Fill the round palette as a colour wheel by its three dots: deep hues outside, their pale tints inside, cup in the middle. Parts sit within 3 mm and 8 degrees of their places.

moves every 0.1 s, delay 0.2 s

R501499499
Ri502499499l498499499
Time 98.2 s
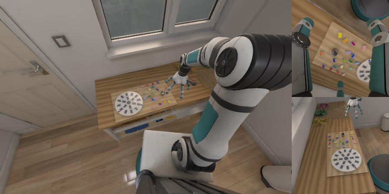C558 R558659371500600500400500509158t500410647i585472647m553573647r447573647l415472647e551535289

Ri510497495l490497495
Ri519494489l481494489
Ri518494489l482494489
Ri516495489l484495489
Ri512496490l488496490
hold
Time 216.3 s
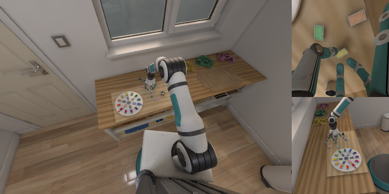C558 R510711410500600500591500542029t500477646i609464633m513519646r487518646l394466636e529581335

R501499499
R501500499
R501505499500501501500
R501511499
R501511499500501500500
R500507499
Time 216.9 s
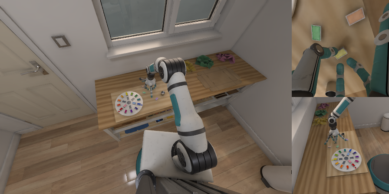C558 R510713410500600500591500541029t500477646i609464632m513519646r487518646l394466636e529583336

hold
hold
hold
Rt500503500m499498500r502498500l493498493
Rt500505500m498497500r503497500
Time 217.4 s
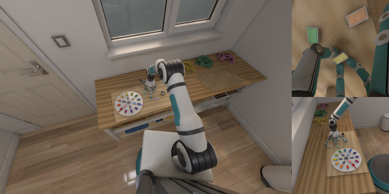C558 R510716410500600499591500540029t500477646i609464632m513519646r487518646l394466636e529585337

Rr503497500
Rt500505500m498497500r503496500
Rt500505500m498497500r503496500
Rt500499500m498497500
Rt500501499m500499500r501499499
Rt500503498i502499498m500499499r501498498l497499497
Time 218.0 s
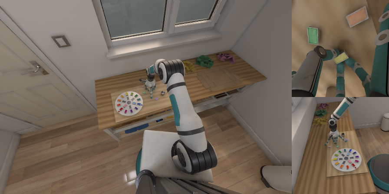C558 R510716410500600500591500540020t500483647i609464632m511516646r490515647l392465633e529585337

R501496499t500505498i501500499r500498499l498499498
R501490500l499499499
R497483497i500500499
R489480493500501500500
R479480488501502500500
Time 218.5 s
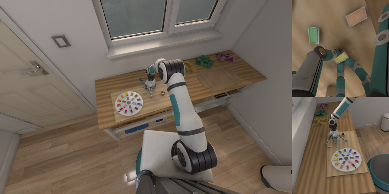C558 R510715410500600500591500540020t500483647i608465634m511515646r490515647l392465634e529584336

R470483483500502500500
R463489480500502500500
R458495478500502500500
R456498477500502500500
R456498477500502500500
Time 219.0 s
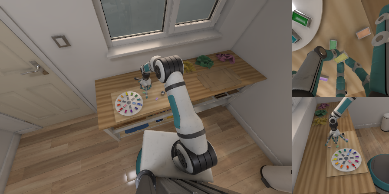C558 R499706405500600500593500538020t500483647i605466636m511516646r490515647l392465634e522576331

R457499476500502501500
R457499476500502501500
R458500477499502500500
R460503478499502500500
R467507482500502501500t500502499i504499497m499498499r501496498l499500499
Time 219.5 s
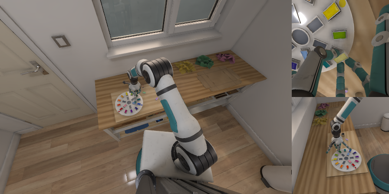C558 R472706391500600500594500534020t500483647i605466636m511516646r490515647l392465634e510575324

R476509487
R486508491
hold
hold
hold
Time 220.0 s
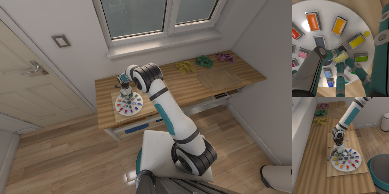C558 R456710383500600500595500531019t500483647i608465634m511515646r490514647l394465635e502579321

R501499499
hold
R500502499500499500500
R500505499500497500500
R501506499m501498500r501498499
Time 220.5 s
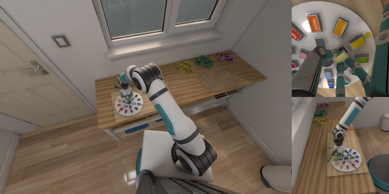C558 R456710383500600500595500532019t500483647i609465633m511515646r490514647l394466636e501579321

R501505499
R501503499501499500500
R500501499
hold
hold
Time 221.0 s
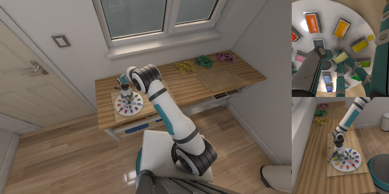C558 R456713383500600500594500535020t500483647i609465633m511515647r490514647l394466636e501581322

Rt500502499m499499499r500498499l498499498
R501500499500501500500t500501500m500499500r500499500l499500499
Rt500499500m501500500r500501500l499500500
R501499499m501501500
Rt500499500r499501500
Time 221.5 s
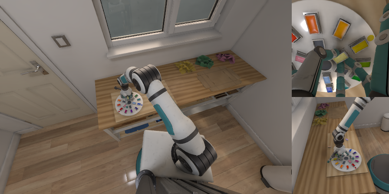C558 R456713383500600500594500534020t500482647i609465633m511515646r490515647l396466637e501582322

Rt500499500m501502501r499501500l499500499
R501498499t500497500m503504501r498503500
R501497499m504505501r498503500
R501492499t500497500l499499499
R502486499i502499498m500501500r498501500l496498497
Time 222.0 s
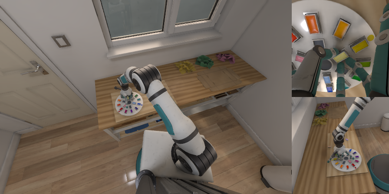C558 R456713383500600500594500534025t500480647i609465633m513517647r489517647l394466635e501582322

R509482499500505500500i503499497m499499500l495498496
R519482499500510500500i504499497l495498495
R530488499500514500500l497499497
R539495499500516500500i503499497
R545499499500517500500i502499498
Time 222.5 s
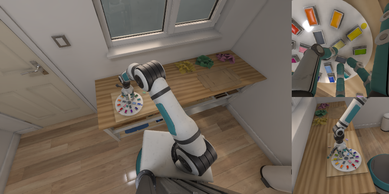C558 R461706383500600500597500524029t500478647i610464632m514518647r487518647l390464632e504575320

R549499499500518500500
R550499498500518500500
R550499498500518500500
R550499498500517500500
R550499499500517500500
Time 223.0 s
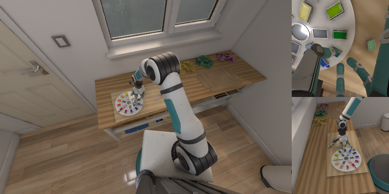C558 R487706382500600500600500491029t500478647i613463629m514518647r487518647l391464632e515567322

R550499499500518499500
R549500499500518499500
R547505498500517500500
R542509498500517500500
R533511499500515499500
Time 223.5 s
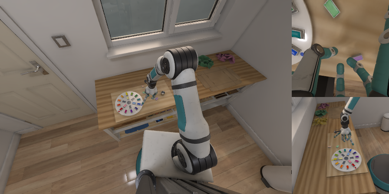C558 R514706382500600500591500458029t500478647i613463629m514518647r487518647l391464632e529562323

R523511499500511499500
R512506499500506500500
hold
hold
R500499499
